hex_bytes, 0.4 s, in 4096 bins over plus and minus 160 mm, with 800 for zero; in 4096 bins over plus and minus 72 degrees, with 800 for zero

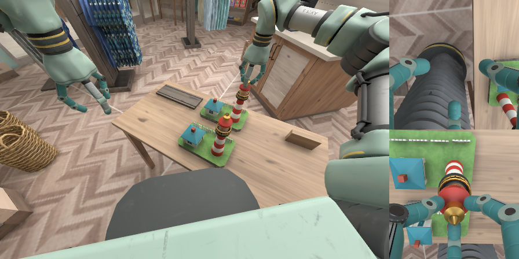R 236 325 528, 1 100 1, 50 1 -86, 29, tips 0 -22 147, 19 11 147, -20 12 146. L -288 260 300, -1 100 0, 11 0 99, 68, tips 0 42 147, 37 -21 147, -37 -21 147. Base. Camera 1338, 0 79 62, 100 0 0

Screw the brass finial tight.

7FE7FE80180E7EC2D9CAD800800800800800800800800800800800800800800800855800800800800800800800800800800800800
